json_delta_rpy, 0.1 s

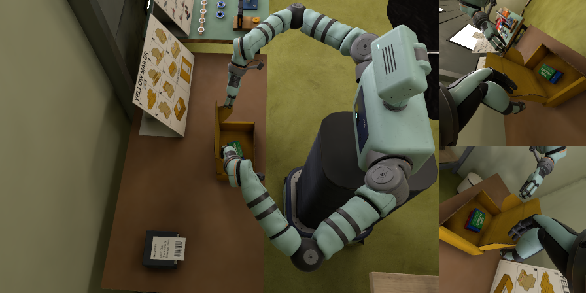R 531 -118 1035, 24 3 -97, 19 98 8, 30, tips 13 18 104, 18 61 105, 4 60 105. L 530 127 1037, 25 -2 -97, -20 98 -8, 30, tips 12 -18 104, 18 -61 105, 3 -61 105. Base. Camera 478 605 2183, 6 -42 -90, -100 -6 -4

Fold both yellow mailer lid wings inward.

{"right": {"position": {"x": 2.3, "y": -3.2, "z": 1.0}, "rotation": {"roll": 0.4, "pitch": 3.1, "yaw": -2.2}}, "left": {"position": {"x": 2.2, "y": 3.2, "z": 1.0}, "rotation": {"roll": -0.6, "pitch": 3.1, "yaw": 2.2}}}
